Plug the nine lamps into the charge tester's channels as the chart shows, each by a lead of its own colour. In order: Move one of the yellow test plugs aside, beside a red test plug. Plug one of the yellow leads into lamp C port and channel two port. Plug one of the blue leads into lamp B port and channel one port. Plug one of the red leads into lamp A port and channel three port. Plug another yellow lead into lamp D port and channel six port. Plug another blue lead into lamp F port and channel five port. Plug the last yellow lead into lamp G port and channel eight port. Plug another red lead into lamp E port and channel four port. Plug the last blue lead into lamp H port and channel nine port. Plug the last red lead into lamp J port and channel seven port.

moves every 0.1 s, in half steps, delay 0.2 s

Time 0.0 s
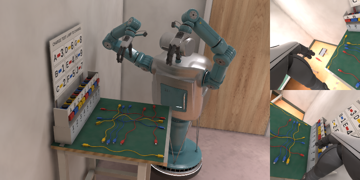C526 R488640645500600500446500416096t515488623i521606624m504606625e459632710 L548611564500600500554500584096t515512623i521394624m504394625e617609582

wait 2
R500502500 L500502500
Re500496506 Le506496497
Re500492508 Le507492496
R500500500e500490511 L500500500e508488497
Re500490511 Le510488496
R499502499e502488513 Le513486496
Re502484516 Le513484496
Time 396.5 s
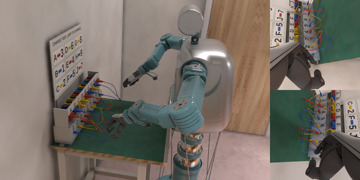C526 R493686642462582543425499434010t517529606i518564608m506543574e559625700 L474686503449582473547501412010t518471606i518435608m506457574e543616438

L501500496
hold
hold
hold
hold
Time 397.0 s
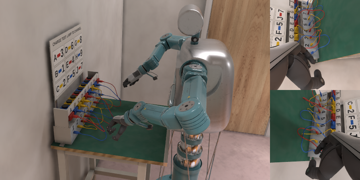C526 R493686642462582543425499434010t517529606i518564608m506543574e559625700 L475686502449582473547500412010t518471606i518435608m506457574e546616437

hold
hold
hold
hold
hold
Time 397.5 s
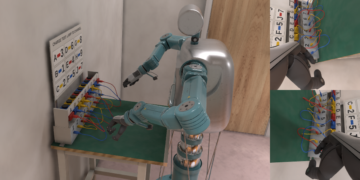C526 R493686642462582543425499434010t517529606i518564608m506543574e559625700 L475686502449582473547500412010t518471606i518435608m506457574e546616437

done
